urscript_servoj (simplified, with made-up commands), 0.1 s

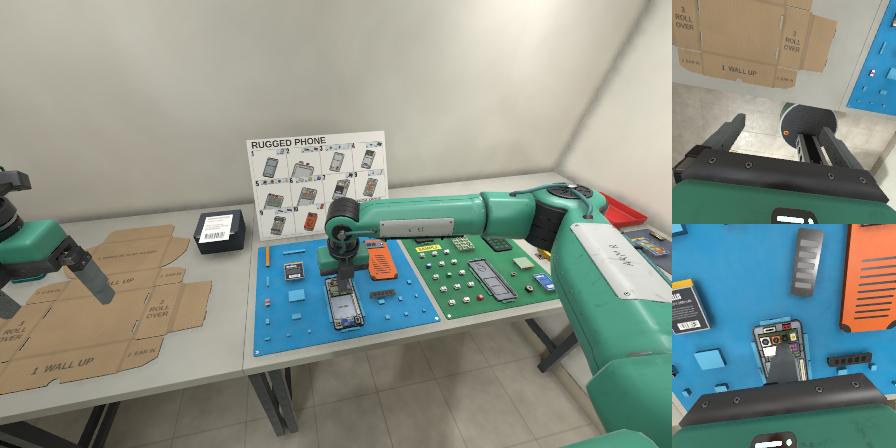R joints 86 34 -97 105 -97 82 72, 547 -113 20, 1 0 -100, 1 -100 0, 0. L joints 104 69 -82 125 -74 104 -122, 431 324 236, 0 0 -100, 0 -100 0, 110. Torso joints 601. Base. Camera 136 -15 551, 77 -15 -62, -19 -98 0
right: servoj([1.4996, 0.5909, -1.6916, 1.8413, -1.6853, 1.4291, 1.2572])
right: rq_move(255)
left: servoj([1.8139, 1.2080, -1.4320, 2.1839, -1.2829, 1.8163, -2.1233])
left: rq_move(0)
set_torso([0.601])
set_base([0.000, 0.000, 0.0000])

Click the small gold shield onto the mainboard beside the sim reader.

right: servoj([1.4946, 0.5903, -1.6944, 1.8386, -1.6859, 1.4256, 1.2559])
left: servoj([1.8158, 1.2064, -1.4309, 2.1815, -1.2808, 1.8186, -2.1235])
